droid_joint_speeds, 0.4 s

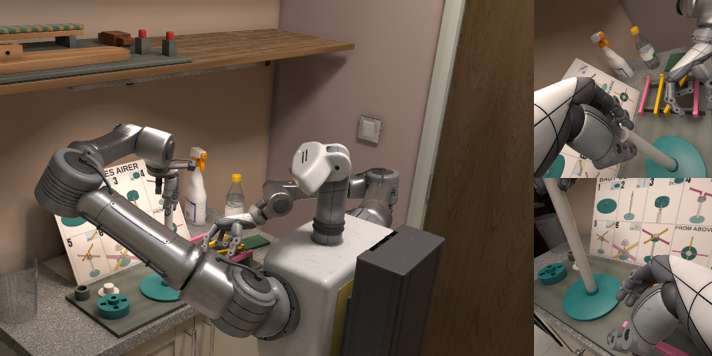R joints 38 84 -42 124 -94 33 -126, 488 -175 95, -10 64 -76, 99 15 0, 44, tips 14 21 134, 26 81 135, 6 81 135, -11 43 71. L joints 113 50 -89 96 -71 49 -165, 558 -50 257, 0 0 -100, -58 81 0, 16, tips 16 -33 135, 26 -66 135, 7 -66 135, -11 -45 64. Torso joints 637. Base. Camera -482 1005 922, 53 -77 -36, -80 -59 8

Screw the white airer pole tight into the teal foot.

[0.00, 0.00, 0.00, 0.00, 0.00, -0.01, 0.00, 0.58, 0.000, 0.000, 0.000, 0.000, 0.000, 0.000, 0.000, 0.000, 0.000, 0.000, 0.000, 0.000, 0.30, -0.05, -0.27, 0.10, -0.24, -0.03, 0.80, 0.83, 0.000, 0.017, 0.003, 0.002, -0.007, 0.003, 0.000, -0.008, 0.002, 0.000, 0.000, 0.000, 0.001, 0.000, 0.000, 0.000]
